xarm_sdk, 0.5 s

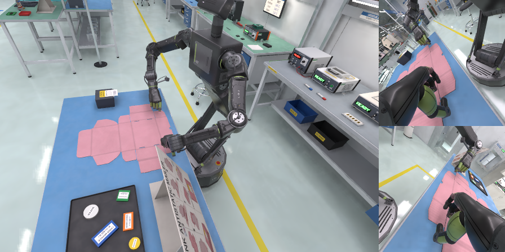R 355 -81 25, 1 8 -100, 25 96 9, 25, tips 16 19 106, 17 75 107, 6 43 74, -10 40 66, -22 39 60. L 453 270 26, -2 -8 -100, 24 97 -8, 25, tips 16 -19 106, 17 -75 108, 6 -44 74, -10 -40 66, -22 -39 60. Base. Camera 809 883 855, -44 -59 -67, -84 54 8
right.set_servo_cartesian([355.2, -81.5, 25.1, 175.1, -0.5, 165.3])
right.set_gripper_position(217)
right.move_thumb(16.2, 19.5, 106.0)
right.move_index(16.7, 74.6, 107.3)
right.move_middle(6.0, 43.4, 74.0)
right.move_ring(-9.9, 40.1, 66.3)
right.move_little(-21.7, 39.0, 59.7)
left.set_servo_cartesian([452.6, 269.7, 25.7, -175.2, 0.2, 166.1])
left.set_gripper_position(222)
left.move_thumb(16.2, -19.1, 106.0)
left.move_index(16.7, -74.6, 107.6)
left.move_middle(5.8, -43.7, 74.2)
left.move_ring(-9.9, -40.2, 66.0)
left.move_little(-21.7, -39.0, 59.5)
base.move(0.0, 0.0, 0.0)

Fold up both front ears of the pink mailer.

right.set_servo_cartesian([356.1, -85.8, 12.7, 175.1, -0.6, 165.3])
right.set_gripper_position(220)
right.move_thumb(16.2, 19.2, 106.0)
right.move_index(16.7, 74.8, 107.3)
right.move_middle(6.0, 44.2, 74.2)
right.move_little(-21.4, 39.0, 59.0)
left.set_servo_cartesian([454.0, 265.0, 13.5, -175.2, 0.2, 166.1])
left.set_gripper_position(224)
left.move_thumb(16.1, -18.9, 105.9)
left.move_index(16.2, -74.6, 107.5)
left.move_middle(5.8, -43.7, 73.6)
left.move_ring(-9.9, -40.2, 65.3)
left.move_little(-21.4, -39.0, 58.9)
base.move(0.1, -0.2, 0.0)
